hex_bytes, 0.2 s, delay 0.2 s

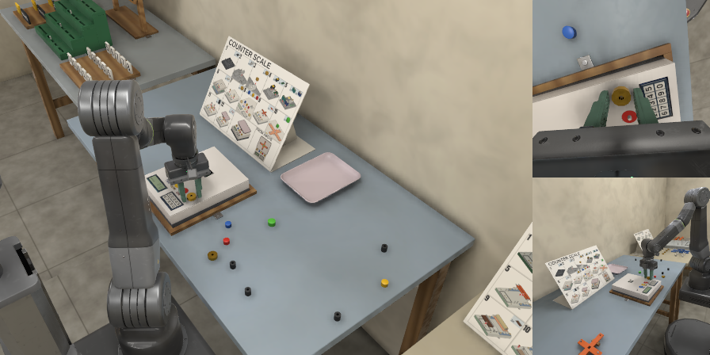R -224 976 1059, 0 100 0, -92 0 -40, 34. Base. Camera 1050, -1 65 76, 100 1 0

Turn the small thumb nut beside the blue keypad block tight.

8028097F87FF80528FB0D800800800
